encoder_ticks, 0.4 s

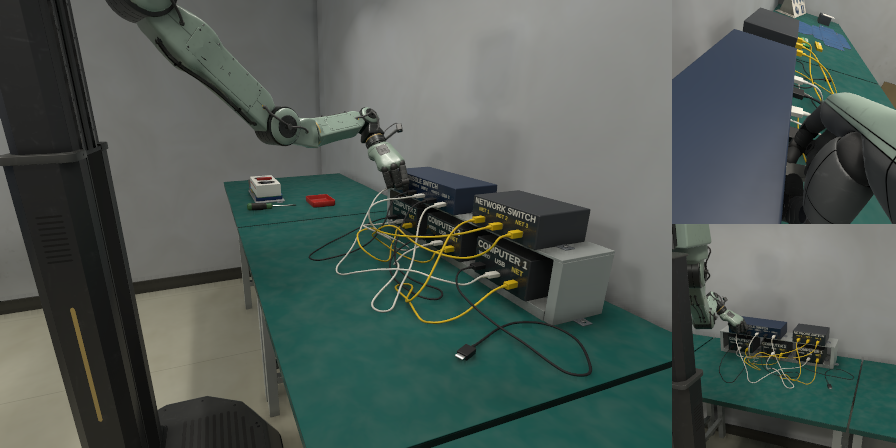R joints -25 41 55 -42 -103 124, 726 123 949, 31 -8 -95, -18 -98 3, 0, tips 14 46 125, 24 72 131, 8 54 76, -14 52 68. Torso joints 720. Base. Camera 181 -923 1211, 28 91 -30, 95 -30 -2
1767,2520,2669,1565,876,3455,0,14,46,125,24,72,131,8,54,76,-14,52,68,720,0,0,2048

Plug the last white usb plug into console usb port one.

1767,2532,2647,1563,888,3456,0,25,64,116,29,48,116,8,54,75,-14,51,68,720,0,0,2048
